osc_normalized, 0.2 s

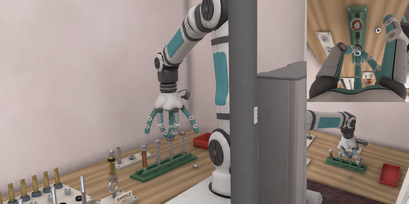R 429 -190 943, 0 0 -100, -52 85 0, 14, tips 0 -16 146, 89 -29 145, 8 12 146, -9 13 147, -89 -29 145. Camera -417 850 1337, 65 -73 -20, -76 -65 -5

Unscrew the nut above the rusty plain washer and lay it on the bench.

[-0.001, 0.000, 0.011, -0.004, 0.004, 0.429, 1.00, 0.000, 0.000, 0.000, 0.000, 0.000, 0.000, 0.000, 0.000, 0.000, 0.000, 0.000, 0.000, 0.000, 0.000, 0.000]
